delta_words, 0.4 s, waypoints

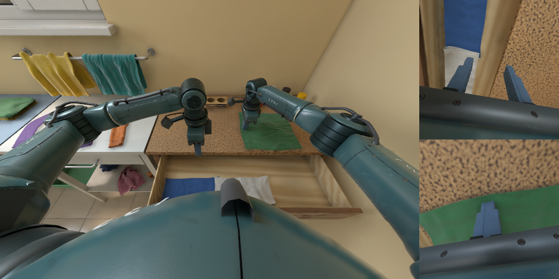R 170 480 482, -1 100 0, 1 0 100, 0. L -38 400 308, 1 100 0, 0 0 100, 51. Base. Camera 1273, 0 76 65, 100 0 0

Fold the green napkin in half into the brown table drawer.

R left 45 down 1 near 1 L right 0 tipaway 0 B500500500
